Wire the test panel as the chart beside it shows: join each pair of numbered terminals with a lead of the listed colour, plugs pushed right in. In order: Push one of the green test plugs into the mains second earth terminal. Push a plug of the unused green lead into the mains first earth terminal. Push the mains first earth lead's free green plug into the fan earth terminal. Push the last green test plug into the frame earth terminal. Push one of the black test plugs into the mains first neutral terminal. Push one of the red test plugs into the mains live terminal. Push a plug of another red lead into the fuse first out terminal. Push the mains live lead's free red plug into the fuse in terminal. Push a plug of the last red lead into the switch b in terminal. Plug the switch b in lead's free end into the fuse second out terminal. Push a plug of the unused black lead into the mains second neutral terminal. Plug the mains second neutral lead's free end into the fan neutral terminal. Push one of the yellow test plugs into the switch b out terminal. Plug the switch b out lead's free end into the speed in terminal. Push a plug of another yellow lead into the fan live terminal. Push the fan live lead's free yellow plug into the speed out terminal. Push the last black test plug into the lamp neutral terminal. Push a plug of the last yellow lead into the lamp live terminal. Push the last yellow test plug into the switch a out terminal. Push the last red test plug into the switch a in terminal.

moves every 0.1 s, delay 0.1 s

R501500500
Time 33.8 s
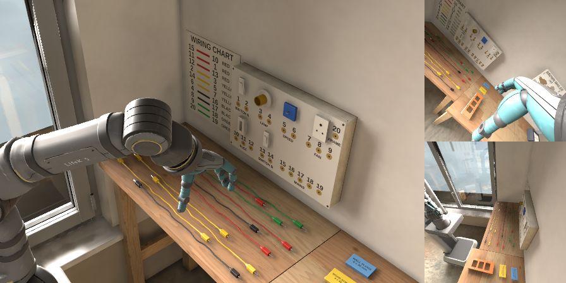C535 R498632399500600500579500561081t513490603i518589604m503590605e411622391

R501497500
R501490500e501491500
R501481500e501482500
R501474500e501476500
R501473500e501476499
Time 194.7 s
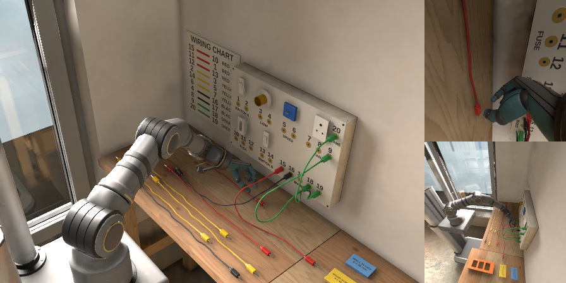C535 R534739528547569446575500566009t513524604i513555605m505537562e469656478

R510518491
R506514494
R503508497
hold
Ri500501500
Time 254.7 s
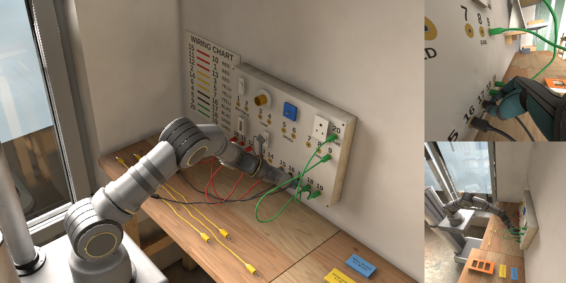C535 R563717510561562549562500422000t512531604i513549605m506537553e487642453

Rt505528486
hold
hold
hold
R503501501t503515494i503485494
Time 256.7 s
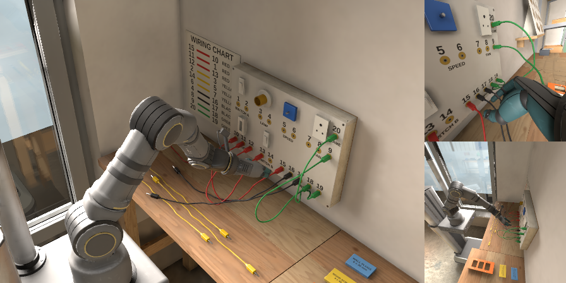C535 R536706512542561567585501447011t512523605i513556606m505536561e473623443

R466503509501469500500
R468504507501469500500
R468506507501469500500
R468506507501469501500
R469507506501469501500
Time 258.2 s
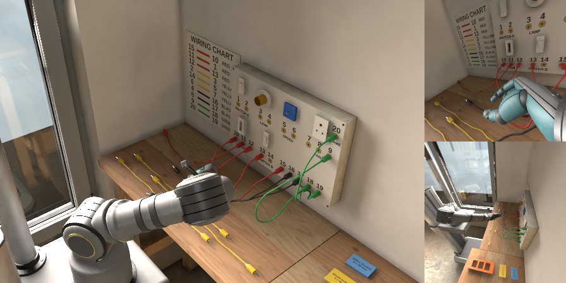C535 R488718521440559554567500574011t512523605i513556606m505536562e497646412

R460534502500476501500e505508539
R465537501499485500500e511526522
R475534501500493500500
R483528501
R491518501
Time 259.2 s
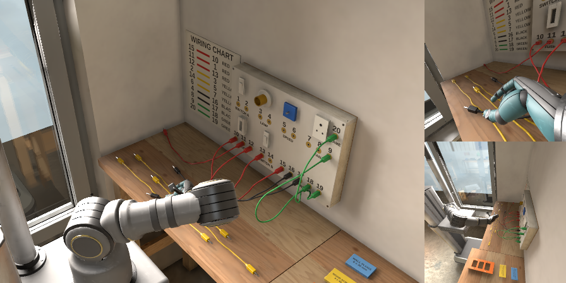C535 R470737522427559534542500591011t512523605i513556606m505536562e503659424

R480504508500503500500
R477504508500503500500e498597458
R477501510501503500500e487597466
R479502512500504499500e483570488
R478506513500503500500e486546503
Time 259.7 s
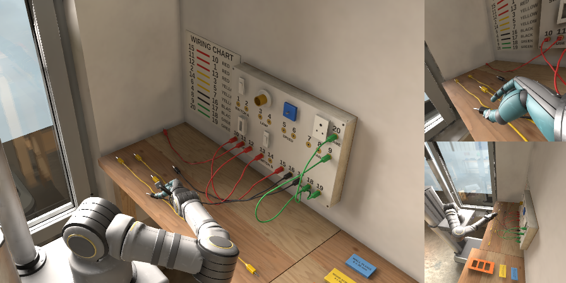C535 R460739526428559537546500589011t512523605i513556606m505536562e502689412

R477509512e490529511
R479512510e493519513
R484513508e496512512
R490513504e498507509
R495511502e499503505
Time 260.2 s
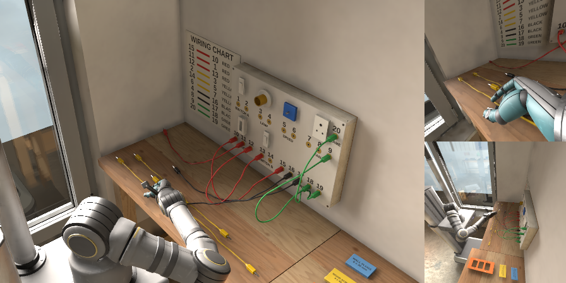C535 R451744531429559538548500588011t513523605i513556606m505536562e498703416

R500507500e500500502
R502504499e501498500
R505502497m500501500
R509502495
R512502494
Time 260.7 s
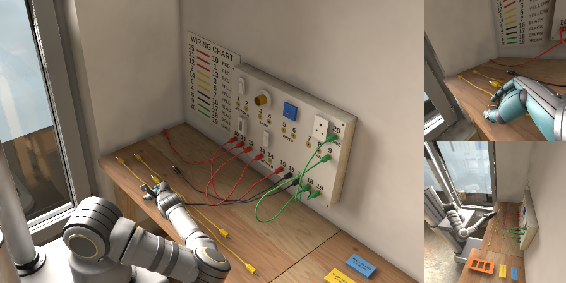C535 R451746531429559539548500588011t513523605i513556606m505536562e498703417

R514502494
R513502494
R512501494m500500501
R510501495
R509501498t499501500
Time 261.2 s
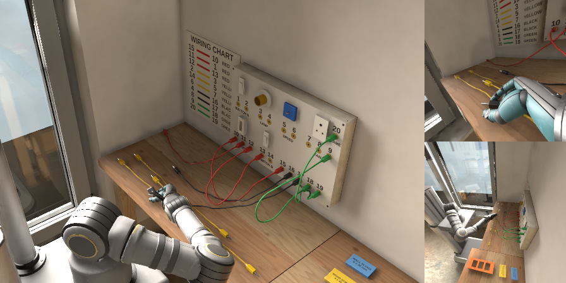C535 R456746529429559539548500588011t514523605i514556606m505537562e500698415

Ri499499500
R504502501
Ri498500499
Rt498501499
hold
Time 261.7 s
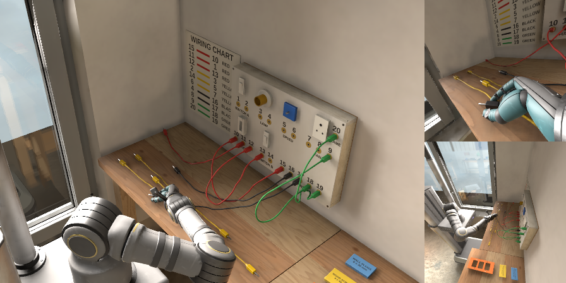C535 R458746528429558539547500588010t514523605i513554605m505537563e501696415

Ri498501500
Ri498502500
Rt498500500
R503500500t499501500i499500500
R504500500t500506499i501495499m500500498
R505500500t501511497i502490497m500500497
R506500499t500498501i500503501m500499500
R505500498m500500501
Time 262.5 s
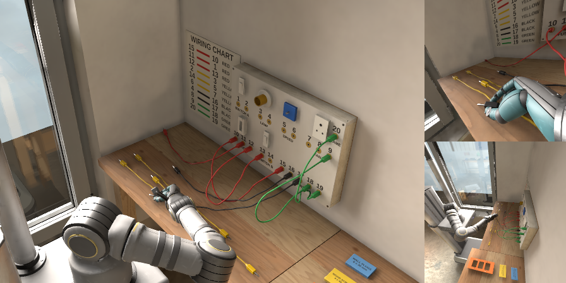C535 R459747528429559539548500588002t513529603i514550604m505537561e501695415

R504500497t499494502i498507502
hold
R502501499t499497500i499504501
hold
hold
Ri499503500
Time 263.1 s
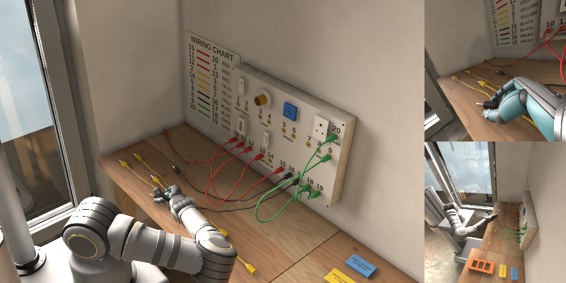C535 R460746528429559539548500588011t513523605i513555606m505537562e502693415

hold
Rt499501500i499499500
Rt500505500i500495500
hold
Rt499505500i500493500
Rt499505500i500492500
Rt499505500i500493500
Rt499505500i501492499
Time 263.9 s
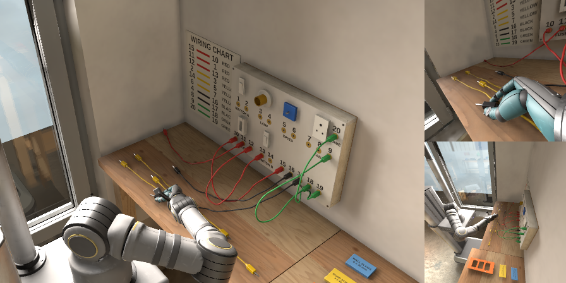C535 R460746528429559539548500588004t513527605i513551606m505537562e502693415

Rt500507498i502490497
Rt501514495i503483493m500500497
Rt501521491i504477489
Rt501521491
R500494500500501500500t501523491i504478490m500500497
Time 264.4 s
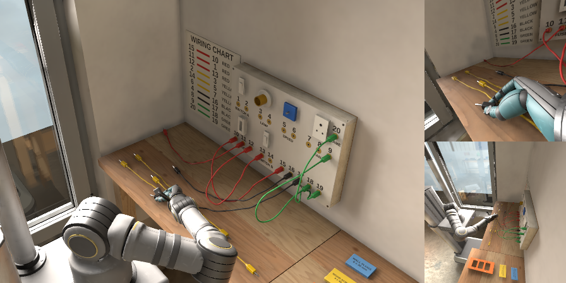C535 R460746528429559539548500588001t514528605i514547606m505537560e502693415

R502485499t501522491i504478490
R508475497499504499500t501518494i503482493m500500497
R517469494498506499500t501512496i502488496m500500497e503479485
R529466490497507499500
R540466487496508498500i502487495m500500498
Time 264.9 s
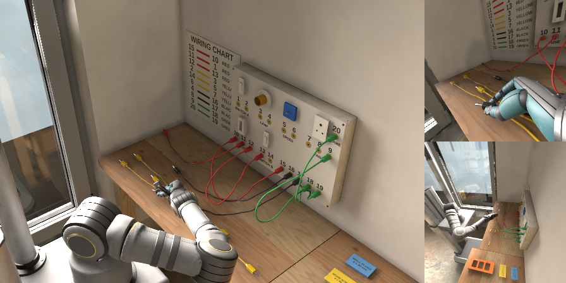C535 R463739527431560541552501586001t513529605i513548606m505537556e502690411

R548467485496508497500i502487496m500500498
R550469483496507497500
R553471483496508497500i502488496m500501498e479395516
R555471483496509496500e466396526
R557469483496511495500e460418523
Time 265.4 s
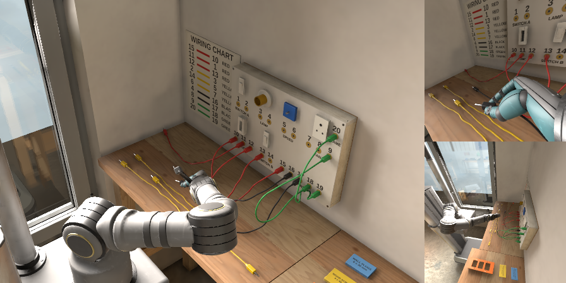C535 R484724519439565545562504579002t513528605i513548607m505537553e500655409

R557468481496513495500
R556470480497516495500t501513496i502486495
R555471479498520495500t501514496i503485495
R548476481499522495500t501512497i502488496e495503467
R539480484500523496500t501512496i502487495e515537440
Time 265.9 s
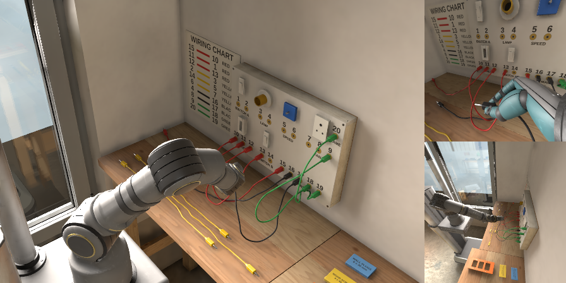C535 R511710510456572554579503562002t513528605i513548606m505538552e484628414

R535480484502524496500t501515495i502484494e522559432
R534477484503526496500t501512496i502488496e515556447
R531478485504528496500e508541468
R528480487504529497500t501514496i501486495
R525481488504528497500t501516495i502483494
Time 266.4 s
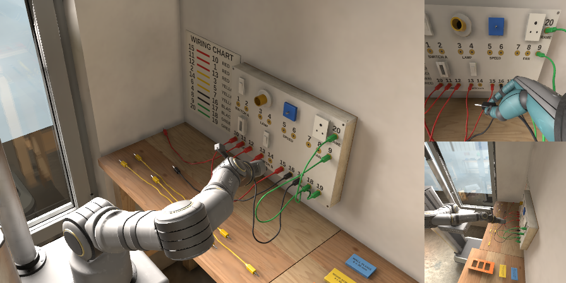C535 R527702504481573566595497530002t513528605i514548607m505538552e489647391

R523482488504528498500t502518493i503481492
R522483488504528499500t502519492i504479491
R522483489504528499500t502521491i504477490
R522483489504528499500t503522491i502477489
R522483490504528500500
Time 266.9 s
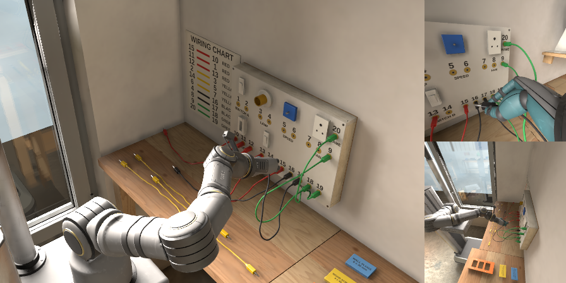C535 R540693498516568572599494484001t513529605i515547606m505538552e491650391

R522483491505528500500
R523484493504528501500
R525485495504527501500
R526488499503525501500t503520492i504480491
R527493504503521500500t502514496i502486495
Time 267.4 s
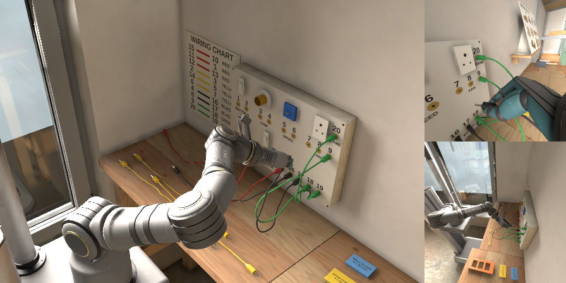C535 R553684493549563561579497439001t513529605i514547606m505538552e495647402

R528498510502516500500t502511497i502489496
R525501513501510500500t501512496
R520502513500505500500t501513496i502487496
R512501509500502500500t501515495i503485495
R506501504t500512497i502488496
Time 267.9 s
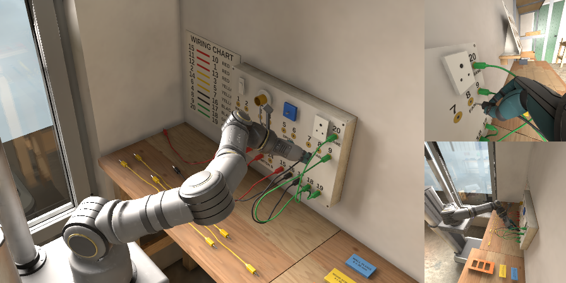C535 R565683496562562549562500422002t514528605i513548606m505538552e499648417

R502500501
Rt501512496i501487495
Ri502488496
hold
hold
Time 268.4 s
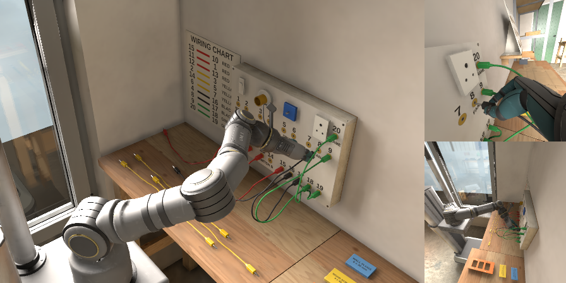C535 R566683497562562549562500422002t514528605i514548606m505538552e499649419

hold
hold
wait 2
R500500498
R500500497
hold
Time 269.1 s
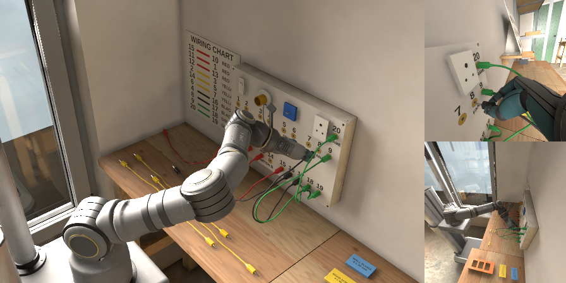C535 R566683497562562549562500422002t514529605i514548607m505538552e499649419

R501499499
R502499500
R503500502
R504500503
R504500503
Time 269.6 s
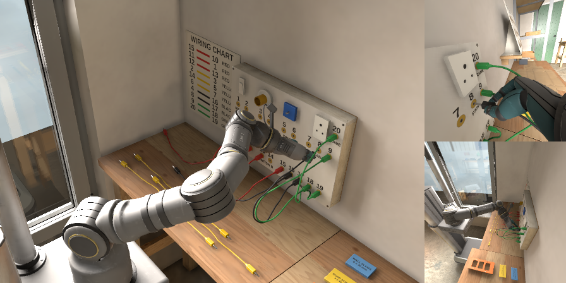C535 R567683497562562549562500422002t514529605i514548607m505538552e499649419

R504499503
R503500502
R502500502
hold
Ri501486495
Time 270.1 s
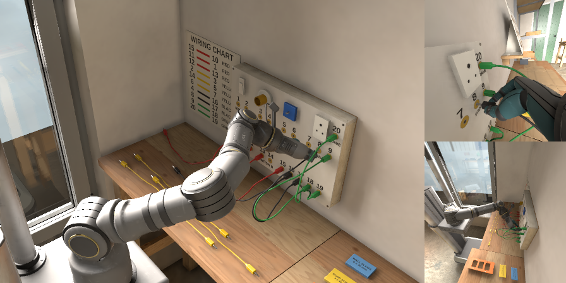C535 R568683498562562549562500422002t514529605i514548607m505538552e500649420

R501500500t501514496i501483494
Rt501516495i502482493
Rt502514495i503484494
Rt501512496i502488496
R501500501t502515494i503485494
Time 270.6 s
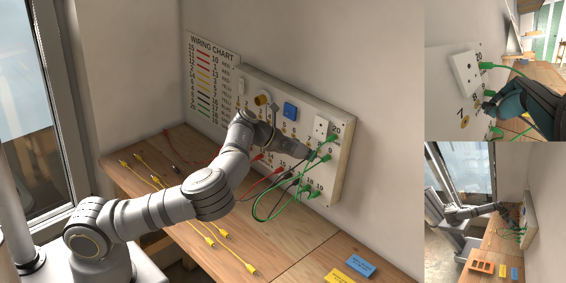C535 R568683498562562549562500422002t514529605i513547606m505538552e500649420

R502500502i503484494
R503500504500501500500t502517494i503482493
R504500506t502519493i503479491
R505500507t502522491i503476488
R506500507t504525490i505473487e502506508
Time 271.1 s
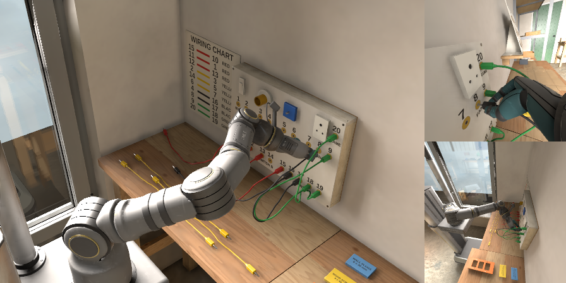C535 R569683499562562548561500421001t514529604i514548607m505538552e500650421

R506500507t504527487i506471485
R506500507500500500500t504530485i507469483
R507501508
R508501508t505529486
R508501508t506528486
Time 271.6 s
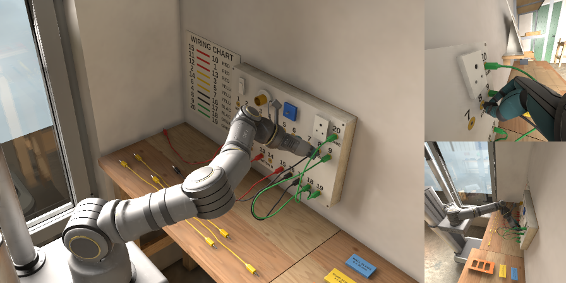C535 R570683500562562548561500421000t512530604i513548606m505538552e500651424

Rt505528486i507468482
R506502507
hold
hold
hold
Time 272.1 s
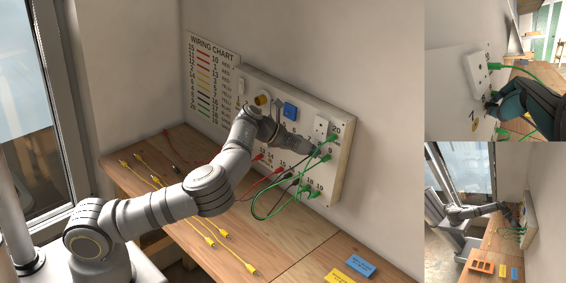C535 R572682502563562547561500420000t509531604i513548606m505538552e500652426

hold
R501502502t505523490i505473487
R500502500500500500500t502509497i502489496
Rt500499500i500501500
hold
Rt500499500i500502500
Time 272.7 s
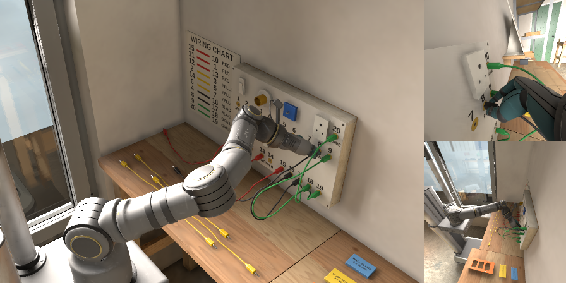C535 R571683501563562547560500420003t509529604i513550607m505538552e500651425

R500500500t500498500i500502500
R495494497t500495500i499505499m500500501
R487488493t502493500i499507498m500499504
R474483490t502496500i499505499m500499503
R463482490499499500500t503499500i500502499m500500505e493485483
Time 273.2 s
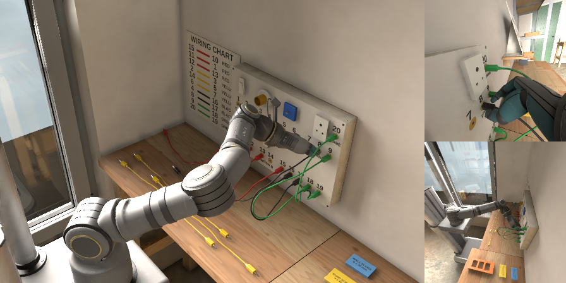C535 R569681501563562548561500420009t510524604i513554606m505538554e500650423

R451486494492495501500i500499500m500500503e492484486
R445492498485491502500m500498504
R447499502479487502500m500499504
R453504504476485503500m500500504
R459507505474484503500m500500502
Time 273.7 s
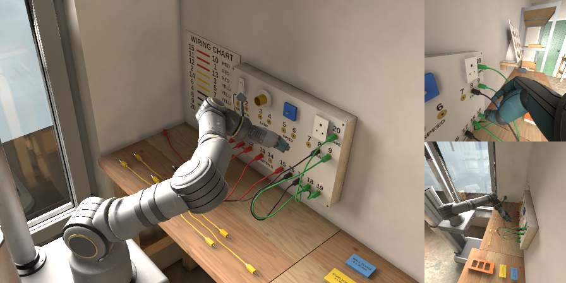C535 R545676499556571542570486430010t512523604i513556605m505536560e495642418

R463509505473484503500m500501501
R467511505474484503500e495492509
R470513504474484504500e497495510
R472515504474484504500m500500501e497496511
R473516504474484503500e496495512
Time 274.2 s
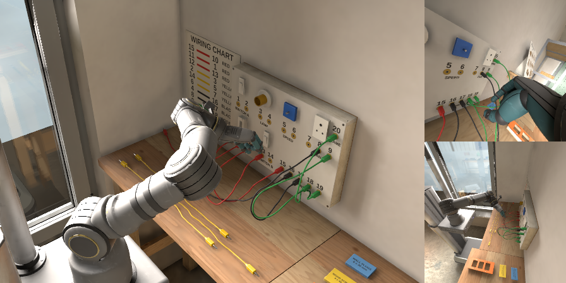C535 R530681500544587523585468458010t512523604i513556605m506537562e492636421

R474518504475484503500e496496514
R475519503475484503500e497498514
R477521503474484503500e498499516
R477522503474484503500e499501517
R478524502474484503500
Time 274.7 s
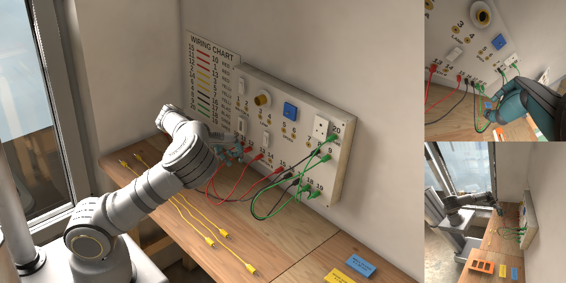C535 R516691501537593492593463501010t512523604i513556605m506536562e491635428

R478525502475484503500
R479527501475484503500
R480529501475484503500
R481533500474484503500e501512524
R481537500474484504500e502516526
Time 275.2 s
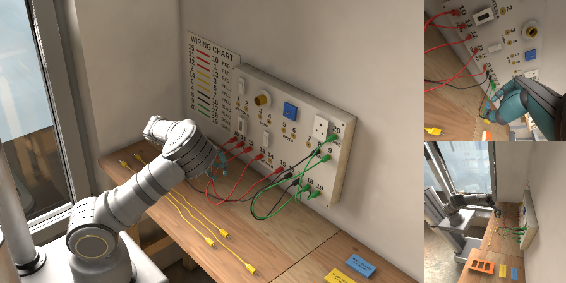C535 R506704501539585464589476538010t512523604i513556605m506536562e490636437

R483543499475484504500e503520527
R486547498477485503500e502522527
R493549496483489502500e503525523
R499547494490494501500e504525518
R504539493496497501500e505520510
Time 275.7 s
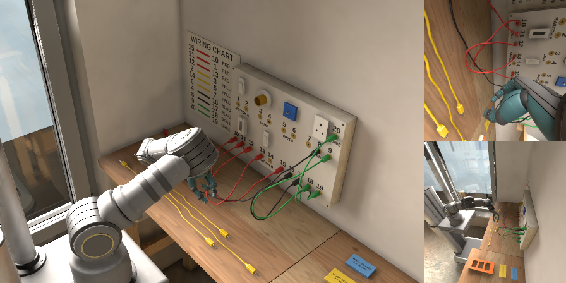C535 R500725500545570445578498562010t512523604i513556605m506536562e491646450

R506528494e504514505
R505515496e503508501
hold
hold
hold
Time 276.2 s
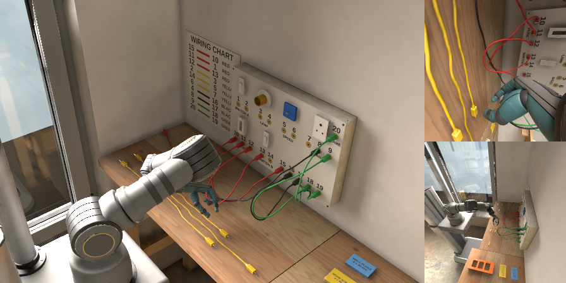C535 R501734498546569444577500564010t512523604i513556605m506536562e493652452

R505504496
R509510492500501500500
R513517487
R514520487
R513521488
R511519490
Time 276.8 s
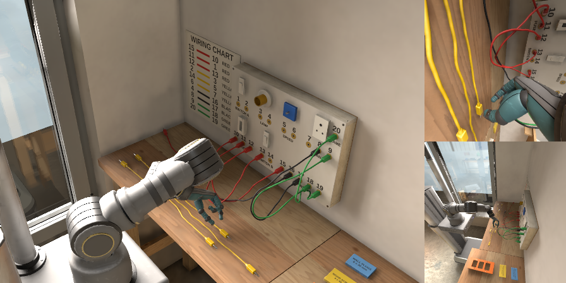C535 R505740494545569444578500563010t512523604i513556605m506536562e494654451

R507516493
R504511496
R502506498
hold
hold
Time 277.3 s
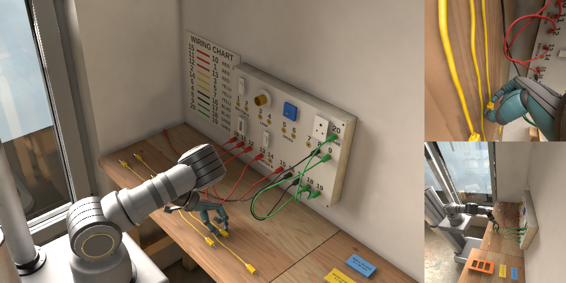C535 R508746491545569444578500563010t512523604i513556605m506536562e496657451

Rt501502500i500498500
Rt501504500i501495500
hold
Rt501504500i501494500
Rt501504500i501494500
Ri501493499
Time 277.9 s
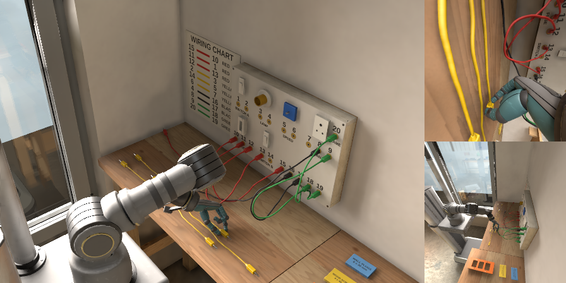C535 R508746491546569444578499563005t512527604i513553606m506536562e496657451

Rt500504500i501492499
Rt500504500i501491499
Rt500504499i501492498
Rt502511496i503485494m500500498
Rt502518492i504479490m500500497
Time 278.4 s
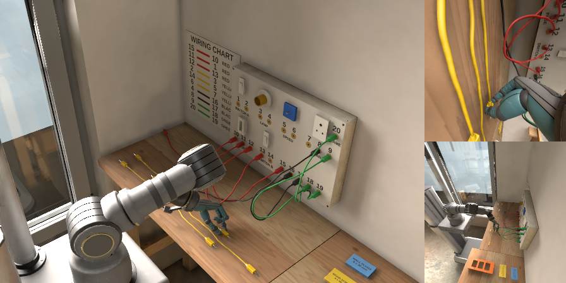C535 R508746491546569444578499563002t512529605i513550607m506536562e496657451

Rt502519492i504478490
R499500499t502519492i504477490m500500497
R499494500m500500497e501498496
R499486502e501493494
R499475505500498501500t502516494i503481492m500500497e498485492
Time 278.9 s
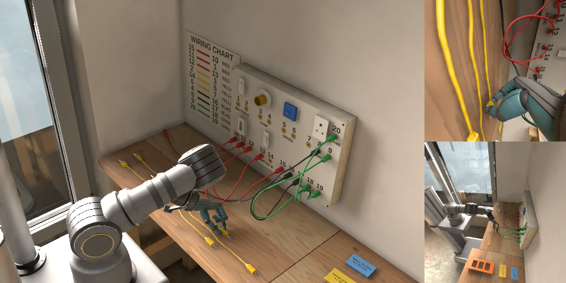C535 R508745491545569444578500563000t513530604i514549606m506537558e496657450

R498468508500494500500t502510497i502487495e496477490
R496466510500487500500t502509497i502489496m500500497e494473487
R495466511500482500500e493470482
R495469511500477500500t501510497m500500498e492469478
R496472511500475500500m500501498e492471475
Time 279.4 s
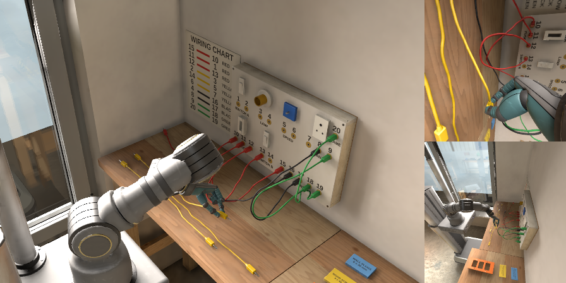C535 R507731496554570453565500576001t513529604i514549606m506537554e494646445

R498476510499474500500
R500479510500474501500
R502481510500474501500
R503482509500474501500t502511496
R505484509500473500500
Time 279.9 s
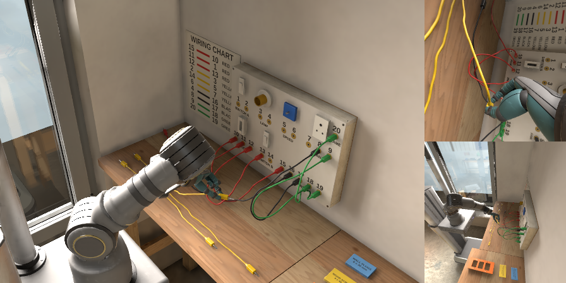C535 R507720502568570479528501596002t513529604i514549606m506538553e489634432

R508486510500473501500t502510497
R510488510500474501500t501512496i501487495
R512490511501474501500t502514495i502485494
R515492511501474501500t501516494i502484493e505509473
R518493512500473501500t501514495i502486495e511516474
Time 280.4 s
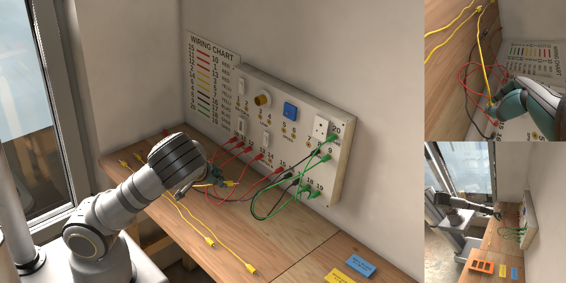C535 R511714508570570510486501599001t514529604i514548606m506538553e485628419

R520494513500473500500t502516494i503484494e514520480
R523496515501474500500t502518493i503482493e514519490
R527500517501474501500t502519492i504480491
R531502521500475501500t503520492i502479490e512512520
R533505525500481501500i500478490e511509533
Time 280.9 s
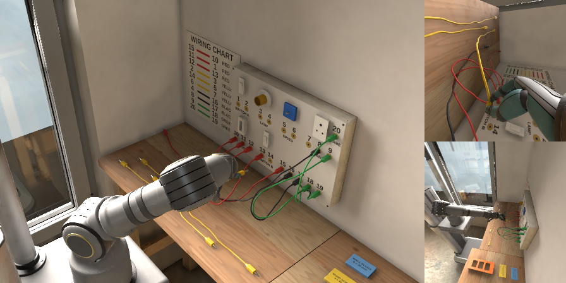C535 R521713516559571538446500584000t512531604i516549606m506538553e490636412

R533506528500488500500i503479490e509509540
R529508526e507510538
R525507522500498500500t503518493i503481492e504510533
R519504517t503520492i503480491e502508525
R513503512t503518493i502482492e501506517
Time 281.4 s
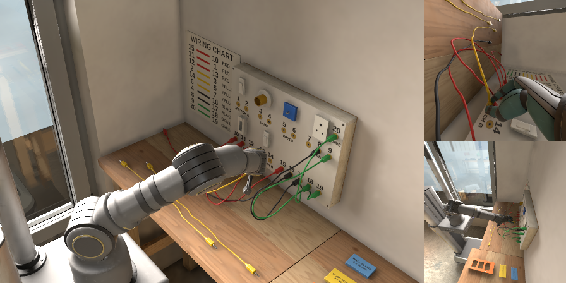C535 R534716526553571546434500575001t513530604i515548606m506538553e495640428

R507501506t503511496i498488495e500503509
Rt503509497i500490496e500501503
Ri502490497
hold
hold
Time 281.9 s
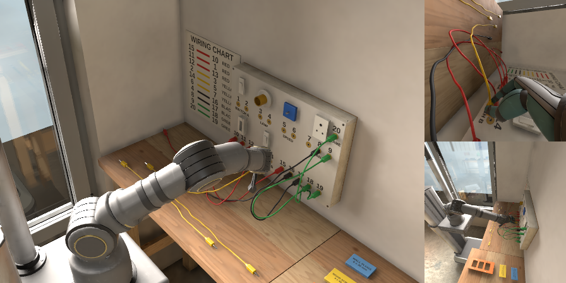C535 R538716529553571546434500575001t515529604i513549606m506538553e495642433

hold
R500500501
R499499502
R498499503
R499499502t499509497i501489496
